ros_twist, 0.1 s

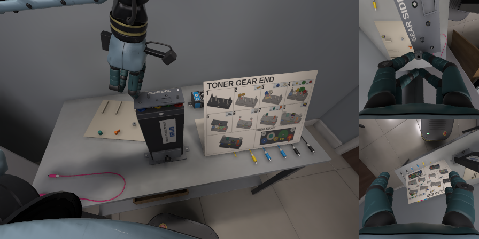R 362 -250 496, 0 0 -100, 0 100 0, 112, tips 19 -66 131, 19 66 131, -19 66 131, -19 -66 131. L 375 212 340, -4 26 -97, -99 -16 0, 12, tips 19 13 131, 19 -15 131, -19 -6 128, -19 6 127. Base. Camera 125 18 594, 59 15 -79, 25 -97 0

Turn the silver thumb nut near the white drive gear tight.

right_twist: {linear: {x: 0.000, y: 0.000, z: 0.000}, angular: {x: 0.00, y: 0.00, z: 0.00}}
right_gripper: {position: 0.112}
right_thumb: {thumb_x: 0.000, thumb_y: 0.000, thumb_z: 0.000}
right_index: {index_x: 0.000, index_y: 0.000, index_z: 0.000}
right_middle: {middle_x: 0.000, middle_y: 0.000, middle_z: 0.000}
right_ring: {ring_x: 0.000, ring_y: 0.000, ring_z: 0.000}
left_twist: {linear: {x: 0.033, y: -0.012, z: 0.000}, angular: {x: 0.02, y: 0.03, z: -2.10}}
left_gripper: {position: 0.000}
left_thumb: {thumb_x: 0.000, thumb_y: 0.000, thumb_z: 0.000}
left_index: {index_x: 0.000, index_y: 0.000, index_z: 0.000}
left_middle: {middle_x: 0.000, middle_y: 0.000, middle_z: 0.000}
left_ring: {ring_x: 0.000, ring_y: 0.000, ring_z: 0.000}
cmd_vel: {linear: {x: 0.000, y: 0.000}, angular: {z: 0.00}}
